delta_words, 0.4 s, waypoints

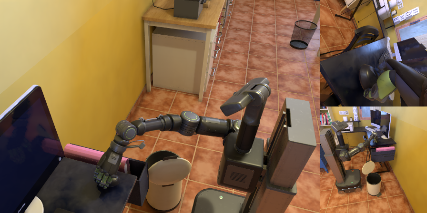R -212 939 641, -42 91 3, -17 -4 -98, 53, tips 16 16 113, 25 86 113, 6 84 115, -11 79 111, -28 76 99. Camera 1730, 0 66 75, 100 0 0

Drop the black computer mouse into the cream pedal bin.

R right 18 up 34 away 18 tipaway 0 close 15t503523496i499488501m500492499l499503500
